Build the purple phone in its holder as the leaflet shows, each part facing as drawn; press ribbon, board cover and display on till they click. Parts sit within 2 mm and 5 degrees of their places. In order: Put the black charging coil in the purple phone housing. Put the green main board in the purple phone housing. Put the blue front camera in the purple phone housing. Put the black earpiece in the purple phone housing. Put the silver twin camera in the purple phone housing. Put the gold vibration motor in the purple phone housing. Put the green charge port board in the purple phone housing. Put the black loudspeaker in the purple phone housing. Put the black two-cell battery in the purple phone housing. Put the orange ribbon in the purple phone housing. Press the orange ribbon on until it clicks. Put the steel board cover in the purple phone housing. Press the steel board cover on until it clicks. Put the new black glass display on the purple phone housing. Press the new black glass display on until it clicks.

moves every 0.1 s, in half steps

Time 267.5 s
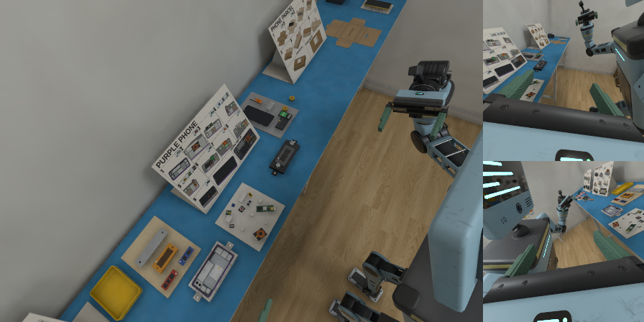C560 R595641348446515417426538555110e658702382 L513663245541515590589516456110e527716167

hold
R502494499e508490501 L500494500
R502480499e521472504 L502480499e498484501
R502462499501500502500e527452504 L502464499501500502500e497468503
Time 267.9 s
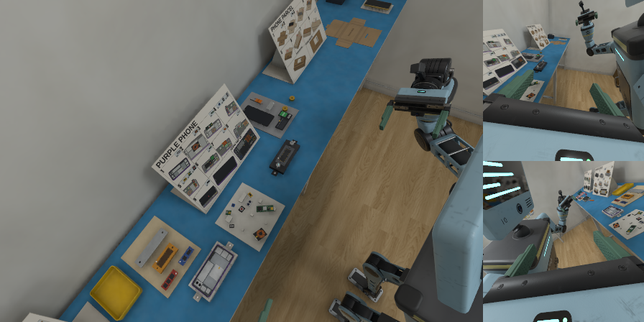C560 R595638348446515417426538555110e660699383 L514660245541515590589516456110e527715167

R502450499e524440504 L502450499e496456501
R502444499e520434502 L500444500e494450502
R502450499500500500500e517442499 L500450500e498454501
R500456500e517448496 L500458500e503458500
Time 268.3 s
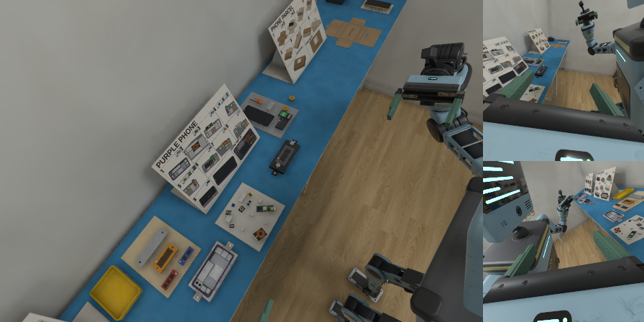C560 R595627347446515417425537555110e664686383 L514648245541515590589517457110e526704167

R500462500e516452495 L500462500e506460501
R500460500e517450492 L500460500e506458501
R498468501e520452489 L498468501e512460498
R495484504499500498500e523464487 L498486501499500498500e517472499
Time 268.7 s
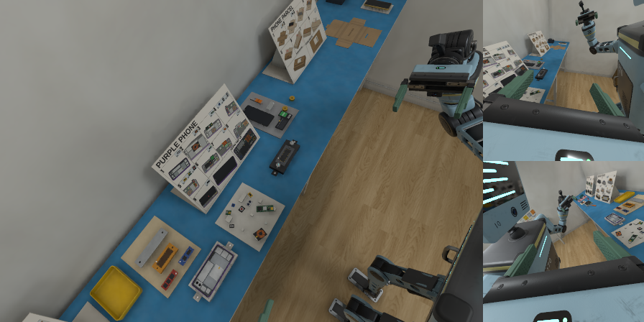C560 R595619347446515417425537555110e667675382 L514641245541515590589516457110e527695167

R495502504 L498500501
L498504501
hold
R502494499
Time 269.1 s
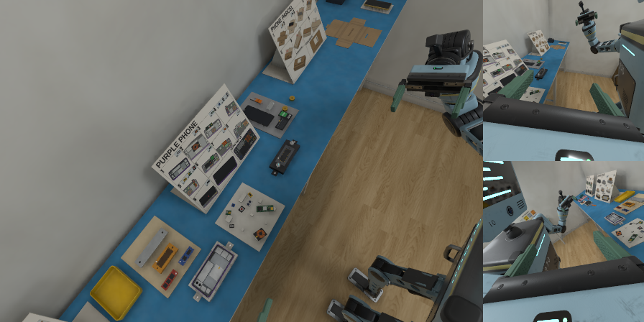C560 R595620348446515417425538555110e669673380 L513641245541515590589516456110e529694168

hold
B502501503
B509507514
B519515530
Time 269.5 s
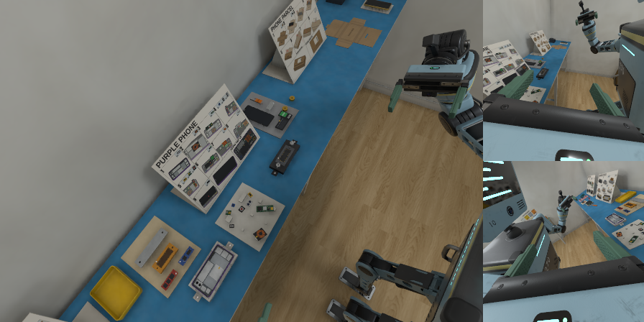C560 R591619347448514416424537553110e665673381 L512641243539515591590516459110e528694166

B530522546
B537528558
B542533566
B543534568
